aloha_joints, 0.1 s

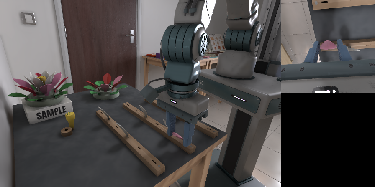R joints -22 41 6 106 -4 39 15, 482 220 834, -10 -3 -99, 28 -96 0, 41. Torso joints 513. Base. Camera 700 496 1080, -35 -86 -37, -93 36 2
[-0.386, 0.708, 0.110, 1.856, -0.078, 0.685, 0.257, 0.37, 0.513, 0.000, 0.000, 0.000]

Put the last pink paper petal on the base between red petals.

[-0.387, 0.709, 0.109, 1.856, -0.079, 0.685, 0.257, 0.34, 0.513, 0.000, 0.000, 0.000]
